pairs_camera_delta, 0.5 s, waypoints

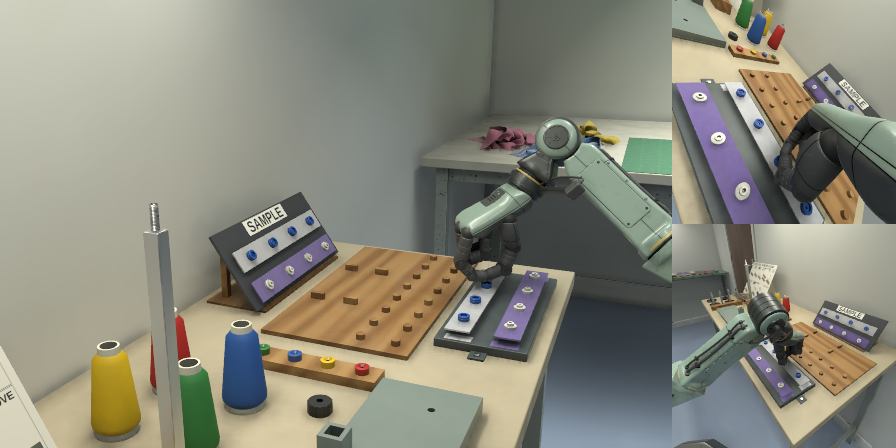R 249 97 1209, 1 96 28, -99 4 -10, 0, tips 21 47 128, 25 61 130, 8 54 77, -14 51 68. Camera 1272, -1 -96 -28

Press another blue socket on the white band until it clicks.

position x=-23 y=+11 z=-50 rotation rx=+0.0 ry=-0.5 rz=+0.4 grip=+1 thumb thumb_x=+2 thumb_y=+5 thumb_z=-2 index index_x=+1 index_y=-3 index_z=-2 middle middle_x=+0 middle_y=+0 middle_z=-1 ring ring_x=+0 ring_y=+0 ring_z=-1
